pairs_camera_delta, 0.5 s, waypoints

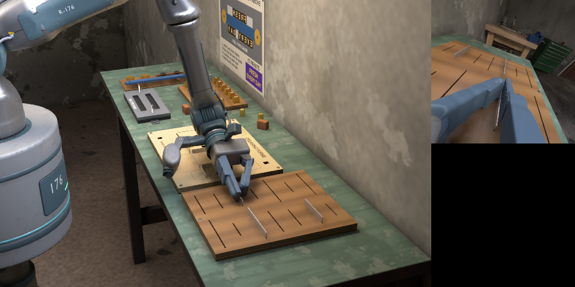R 50 107 1268, 28 68 -68, -95 10 -29, 1. Base. Camera 651, -3 -91 -42

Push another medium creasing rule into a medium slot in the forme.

position x=+1 y=-8 z=-4 rotation rx=+0.3 ry=+0.2 rz=-0.8 grip=-1 | base forward=+0 left=+0 turn_left=+0.0
